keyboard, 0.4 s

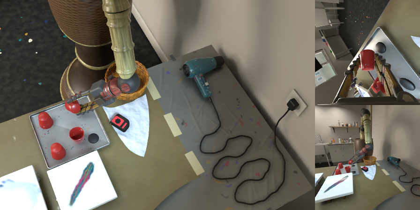R -260 1293 727, -78 63 -2, 61 74 -28, 48. Base. Camera 1370, 5 87 49, 100 -5 0

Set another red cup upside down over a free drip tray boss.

> d10 f4 w10 k32 e37 x4
